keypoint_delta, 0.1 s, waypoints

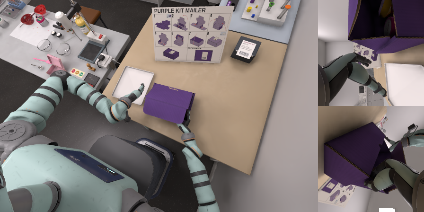R 48 712 208, 42 5 90, -90 -13 43, 0, tips 12 29 103, 18 39 104, 3 42 102. L -216 698 329, -20 72 67, -85 21 -48, 80, tips 13 7 104, 17 -86 105, 3 -85 105. Base. Camera 1623, -12 94 32, 99 13 0

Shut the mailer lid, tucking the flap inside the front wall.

R500500501504500498496499502t503521491i498484491m500499500 L530460599528541354472579410t500501500i500500500m500500500 B500500500
